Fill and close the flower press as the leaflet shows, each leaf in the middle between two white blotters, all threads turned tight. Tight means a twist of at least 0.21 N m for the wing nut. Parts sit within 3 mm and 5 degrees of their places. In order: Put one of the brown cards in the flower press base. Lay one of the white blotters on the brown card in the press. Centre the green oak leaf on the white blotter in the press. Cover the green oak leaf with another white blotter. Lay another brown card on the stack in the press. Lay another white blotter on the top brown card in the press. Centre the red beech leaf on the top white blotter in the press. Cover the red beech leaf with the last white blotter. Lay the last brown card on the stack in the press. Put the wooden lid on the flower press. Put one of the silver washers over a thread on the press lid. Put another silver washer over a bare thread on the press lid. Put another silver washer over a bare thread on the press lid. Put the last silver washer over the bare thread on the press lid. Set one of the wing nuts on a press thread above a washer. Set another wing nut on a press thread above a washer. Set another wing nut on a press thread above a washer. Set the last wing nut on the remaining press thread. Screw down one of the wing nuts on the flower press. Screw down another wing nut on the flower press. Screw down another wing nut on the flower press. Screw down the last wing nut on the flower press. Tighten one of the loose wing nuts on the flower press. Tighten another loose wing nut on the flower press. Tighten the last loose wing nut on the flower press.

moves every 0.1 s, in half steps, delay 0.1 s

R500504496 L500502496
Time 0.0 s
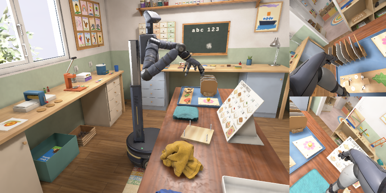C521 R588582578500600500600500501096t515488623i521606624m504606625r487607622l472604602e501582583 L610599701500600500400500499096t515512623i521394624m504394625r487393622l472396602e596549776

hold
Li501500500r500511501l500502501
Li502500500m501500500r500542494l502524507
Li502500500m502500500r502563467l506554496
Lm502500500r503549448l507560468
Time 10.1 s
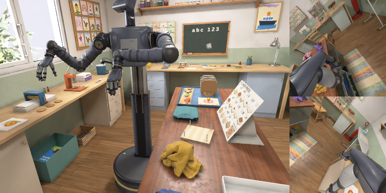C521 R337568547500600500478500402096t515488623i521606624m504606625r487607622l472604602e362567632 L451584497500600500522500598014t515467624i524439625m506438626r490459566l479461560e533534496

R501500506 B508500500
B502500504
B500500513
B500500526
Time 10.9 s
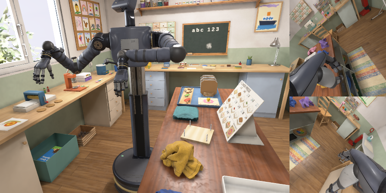C521 R344568527500600500490500400096t515488623i521606624m504606625r487607622l472604602e359567615 L463584492500600500510500600014t515467624i524439625m506438626r490459566l479461560e543534497

B500500570
R502502500 B500500575
B500500578
L506504497 B500500580
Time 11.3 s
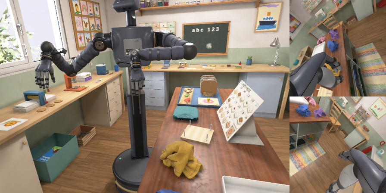C521 R362568501500600500511500401096t515488623i521606624m504606625r487607622l472604602e358567591 L486583492500600500488500599014t515467624i524439625m506438626r490459566l479461560e563534513

R511500493 B500500580
R515498493 B500500578
B500500574
B500500569
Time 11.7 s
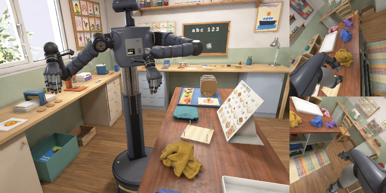C521 R388568477501600500534499406096t515488623i521606624m504606625r487607622l472604602e363566562 L510583498501600499466501594014t515467624i524439625m506438626r490459566l479461560e584534537

B500500563
B500500556
B501500548
R496504500 B501501537
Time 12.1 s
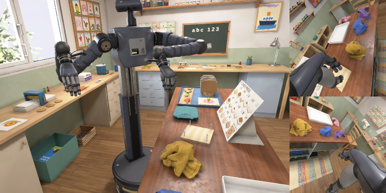C521 R414567463500600500551500414096t515488623i521606624m504606625r487607622l472604602e372566540 L531584505500600500449500586014t515467624i524439625m506438626r490459566l479461560e595534560

L494502497 B500501525
R494504497 B499501512
R492504501 L492500497
hold
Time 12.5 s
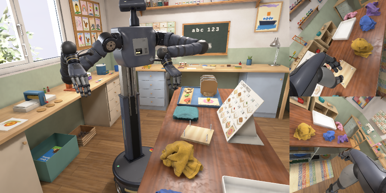C521 R424567459499600500556500417096t515488623i521606624m504606625r487607622l472604602e378567533 L538584508500600500444500583014t515467624i524439625m506438626r490459566l479461560e597534567

R486504499
hold
hold
hold
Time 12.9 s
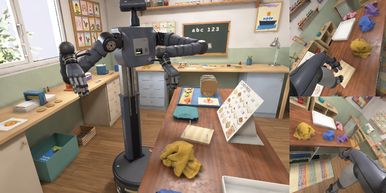C521 R421568459500600500556500417096t515488623i521606624m504606625r487607622l472604602e378567534 L535583508500600500444500583014t515467624i524439625m506438626r490459566l479461560e595534565

hold
L514506501
hold
hold
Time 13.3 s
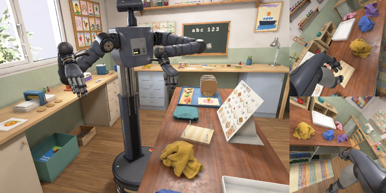C521 R420568459501600500556499417096t515488623i521606624m504606625r487607622l472604602e378567533 L534583508501600500444501583014t515467624i524439625m506438626r490459566l479461560e596534567

R516500500 L514504499
hold
L510504497500498504500
L504502496499496508500e476514476
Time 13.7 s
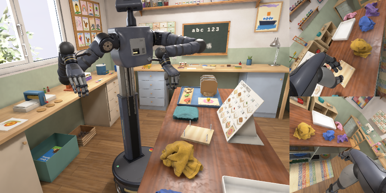C521 R421567460500600500556500417096t515488623i521606624m504606625r487607622l472604602e378566532 L536583508500600500444500583014t515467624i524439625m506438626r490459566l479461560e598534569

L500500496501496510500e476524480
L499498494501494510500e478528482
L501498494501492512500e479530486
L503498494500492516500e482536494
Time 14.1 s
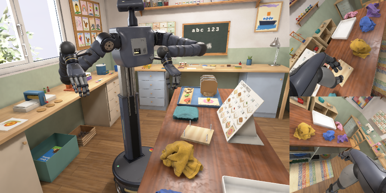C521 R422567459500600500556500417096t515488623i521606624m504606625r487607622l472604602e378566533 L536583508493600500441496580014t515467624i524439625m506438626r490459566l479461560e598538570

L509496495500490518500e486540503
L515498495502486518500e487544509
L522500496502484518500e486548515
L530502497502482520500e490552525
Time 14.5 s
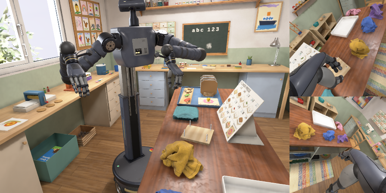C521 R422567459500600500556500417096t515488623i521606624m504606625r487607622l472604602e378567534 L538582507479598500435487575014t515467624i524439625m506438626r490459566l479461560e597547574

L540506502504480522500e491554533
L548510507504478522500e492556541
L557516512504478520500e491556549
L568522519506474521500e490554557
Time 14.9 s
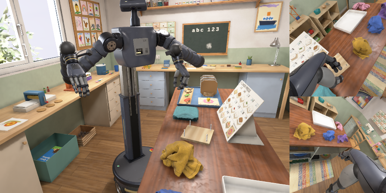C521 R422567459500600500556500417096t515488623i521606624m504606625r487607622l472604602e378567534 L547582508464593498428473564014t515467624i524439625m506438626r490459566l479461560e595559582

L578528528508472521500e490552563
L589536539508470521500e487550569
L596542550510470519500e487548575
L602546562510468517500e484542579
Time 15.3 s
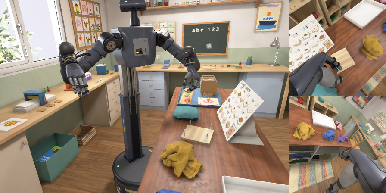C521 R421568459500600500556500417096t515488623i521606624m504606625r487607622l472604602e378568535 L563588514450587494422458546014t515467624i524439625m506438626r490459566l479461560e593571595

R504500500 L605550575511466515500e482536583
L606552589513466513500e479530586
L603552602515468512500e479524586
L599552616515468510500e479516588
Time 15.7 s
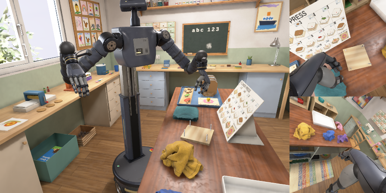C521 R422567459500600500556500417096t515488623i521606624m504606625r487607622l472604602e378567534 L585598531443581488419446522014t515467624i524439625m506438626r490459566l479461560e589579614

L596548626517466508500e479510590
L591542636518466506500e479502588
L586534643518470504500e479496586
L580526648518472502500e480488584
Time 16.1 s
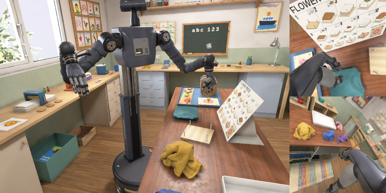C521 R422568459500600500556500417096t515488623i521606624m504606625r487607622l472604602e378567534 L607608562442579483421440492014t515467624i524439625m506438626r490459566l479461560e583581638

L572516652518470500500e480482580
L567510653520468498500e482476579
L563504655522466496500
L559500655523462492500
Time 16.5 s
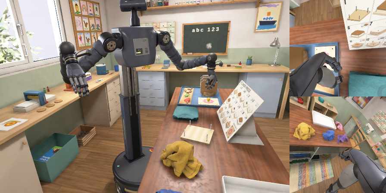C521 R421567459500600500556500417096t515488623i521606624m504606625r487607622l472604602e378567534 L621610591446582481424442469014t515467624i524439625m506438626r490459566l479461560e579578651

L556498650525458488500e485460571
L552496642525456486500e490454565
L549492631526454482500e491456555
L544490623526454480500e491458547
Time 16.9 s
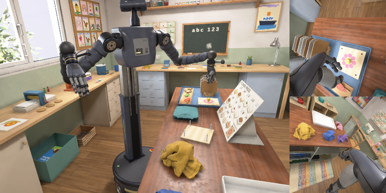C521 R422567459500600500556500417096t515488623i521606624m504606625r487607622l472604602e378567534 L633609623459589480435456438014t515467624i524439625m506438626r490459566l479461560e575570666

L541488613526456478500e494458542
L538486602524460476500e495462536
L535484592522464476500e497464532
L530482581520468478500e497466526
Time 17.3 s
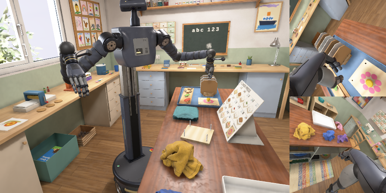C521 R422568459500600500556500417096t515488623i521606624m504606625r487607622l472604602e378567534 L642605647479597487453478414014t515467624i524439625m506438626r490459566l479461560e573562676

L527480571518474480500e498470520
L522484558516478483500e500474516
L518486546512482485500e501478514
L515488536509486487500e499484510
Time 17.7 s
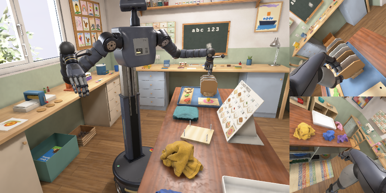C521 R421568459500600500556500417096t515488623i521606624m504606625r487607622l472604602e378567534 L647601662494600496468495405014t515467624i524439625m506438626r490459566l479461560e573556680

L512492525507492491500e501488506
L507498513504496496500
L502500504
hold
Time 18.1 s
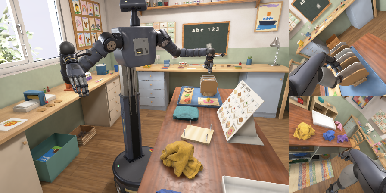C521 R421567459500600500556500417096t515488623i521606624m504606625r487607622l472604602e378567534 L649599666500600500473500404014t515467624i524439625m506438626r490459566l479461560e572553682

L500504500500500500500
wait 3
L504502502
hold
hold
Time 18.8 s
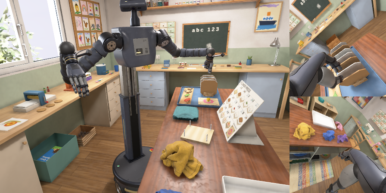C521 R422567459500600500556500417096t515488623i521606624m504606625r487607622l472604602e378567534 L649599666500600500473500404014t515467624i524439625m506438626r490459566l479461560e572553682

hold
L502524500
L502548502
L502560502
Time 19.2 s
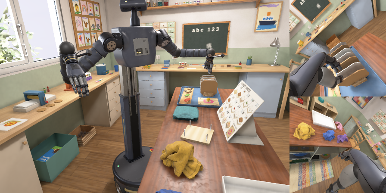C521 R421567459500600500556500417096t515488623i521606624m504606625r487607622l472604602e378567534 L650602667500600500473500404014t515467624i524439625m506438626r490459566l479461560e572554682

L502560500e498510496
L500552500e498508496
L500538500e498506496
L502522498
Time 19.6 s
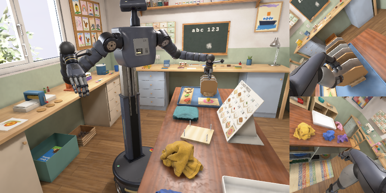C521 R422567459500600500556500417096t515488623i521606624m504606625r487607622l472604602e378567534 L650613667500600500474500404014t515467624i524439625m506438626r490459566l479461560e572557680

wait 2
L500502500
L500504502
L498516502
L496530502
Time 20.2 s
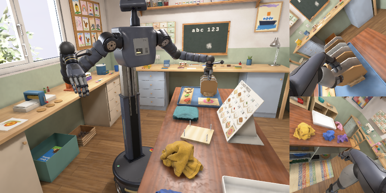C521 R422567459500600500556500417096t515488623i521606624m504606625r487607622l472604602e378567534 L650615667500600500473500404014t515467624i524439625m506438626r490459566l479461560e572557680

L498534500
L500530500
L502520500
hold
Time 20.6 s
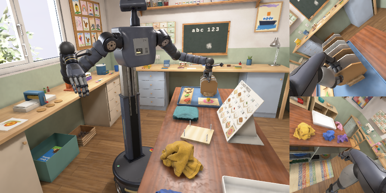C521 R421567459500600500556500417096t515488623i521606624m504606625r487607622l472604602e378567534 L649621667500600500473500404014t515467624i524439625m506439625r490459566l479461560e571559679

hold
L502504502498500500500t500496500i500504500m500504500
Lt500495500i500505500
Lt500495500i500505500m500505500
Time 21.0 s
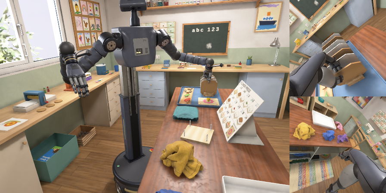C521 R421568459500600500556500417096t515488623i521606624m504606625r487607622l472604602e378567535 L649621667500600500473500404012t515467624i524440625m506441625r490459566l479461560e571560679

Lt500495500i500506500m500505500
Lt500496500i500506500m500505500
Lt500499499i499502499m500500499
Lt501492497i499503498m500502498r500500499l500500499
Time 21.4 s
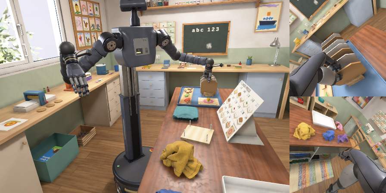C521 R422567459500600500556500417096t515488623i521606624m504606625r487607622l472604602e378567534 L649621667500600499474500404002t515462625i524446626m506446626r490459566l479461560e571560679

Lt501485494i498505497m500505497r500500497l500500497
L502502500t502482493i498507497m500507496
L502488498t502484494r500500497l501500497
L500470498i498508497r500500497
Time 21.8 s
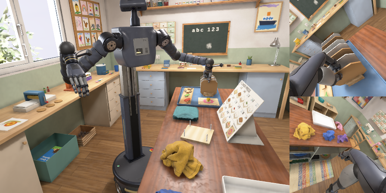C521 R422567459500600500556500417096t515488623i521606624m504606625r487607622l472604602e378567534 L649621667500600499474499404000t515460624i524446625m507446625r490460564l479461557e571560679

L500458500m499507497l501499498e501482512
L502454500r500500497l500499498e503480512
L502450500e503482510
L502450500r500499497l500500498e501484508
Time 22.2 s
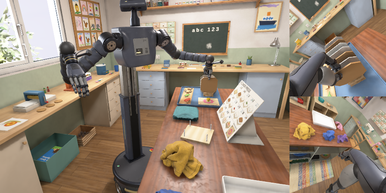C521 R421568459500600500556500417096t515488623i521606624m504606625r487607622l472604602e378567534 L649613667500600499473500404000t515460624i523446625m507446625r490460560l479460554e571557681

L502458500e501486506
L502470500r500499498l500499498e504490504
L500486500
hold
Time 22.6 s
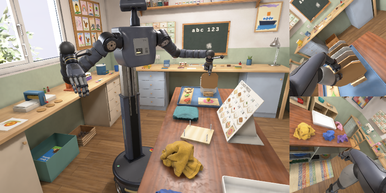C521 R422568459500600500556500417096t515488623i521606624m504606625r487607622l472604602e378567534 L649603667500600499473499404000t515460624i523446625m507446625r490459558l479460552e571554682

Lr499499499l500499499
hold
hold
Le505478509
Le511458515
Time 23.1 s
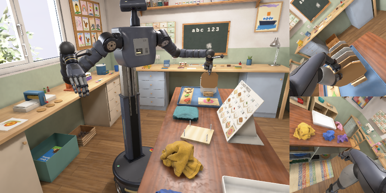C521 R422567459500600500556500417096t515488623i521606624m504606625r487607622l472604602e378567534 L649603667500600499473499404000t515460624i523446625m507446625r490458556l478458551e571554682

Le515450515
L502502500e515452514
Le513458509
hold
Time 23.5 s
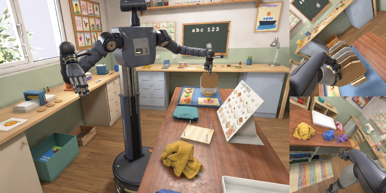C521 R422568459500600500556500417096t515488623i521606624m504606625r487607622l472604602e378567534 L649603667500600500473500404000t515460624i523446625m507446625r490458556l478458551e575543685

hold
L500504500
hold
hold
L492506477496500502500e496518496
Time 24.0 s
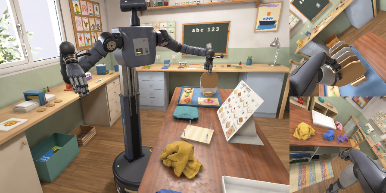C521 R422567459500600500556500417096t515488623i521606624m504606625r487607622l472604602e378567534 L649603667500600499473500404000t515460624i523446625m507446625r490458556l478458551e575542686

L481508450490502503500e495530491
L471512425485504505500
L465514410481504508500
L461514402479504510500
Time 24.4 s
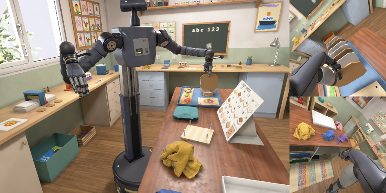C521 R422567459500600500556500417096t515488623i521606624m504606625r487607622l472604602e378567534 L644604655498600491472491404000t515460624i523446625m507446625r490458556l478458551e574547684

L462514400479504508500e517504486
L460516400479504508500e521498486
L460516400479504510500e522506482
L462514400479504510500e520516478
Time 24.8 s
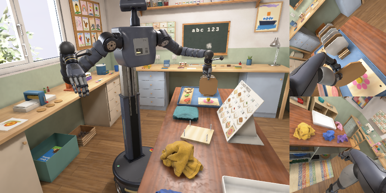C521 R422567459500600500556500417096t515488623i521606624m504606625r487607622l472604602e378567534 L635607633491597477470475408000t515460624i523446625m507446625r490458556l478458551e578549681

L462514400479504508500t501485494i499507497r500499499e520516476
L462516400477504508500e521516474
L462516400477504508500
L460514400479504510500
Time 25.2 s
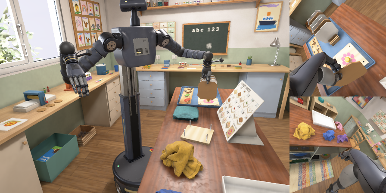C521 R422567459500600500556500417096t515488623i521606624m504606625r487607622l472604602e378567534 L626609611485592463470460414000t515460624i524446625m507446625r490457556l478458551e582552675

L460516400479504510500
L462516398477504508500
L462516398477504508500
L462516398477506508500
